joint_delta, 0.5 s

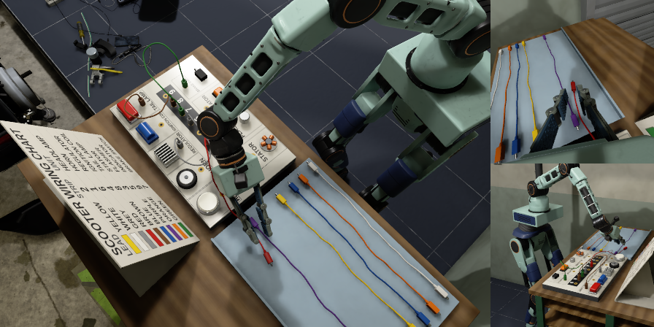R joints 13 57 3 87 56 60 37, 588 103 79, 5 75 -66, 100 1 8, 24. Torso joints 402. Base. Camera 729 269 945, -21 -35 -91, -87 50 1

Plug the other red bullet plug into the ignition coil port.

R490534503478514498544500
